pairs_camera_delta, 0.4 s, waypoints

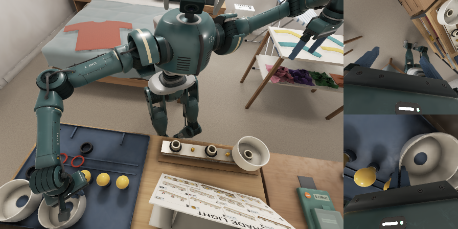R -341 292 598, -7 58 81, -78 47 -41, 4. L 508 -240 628, -7 58 81, -89 33 -32, 110. Base. Camera 736, 7 -58 -81

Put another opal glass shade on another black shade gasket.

R: position x=+23 y=-64 z=-68 grip=-4 | L: position x=+0 y=+0 z=+0
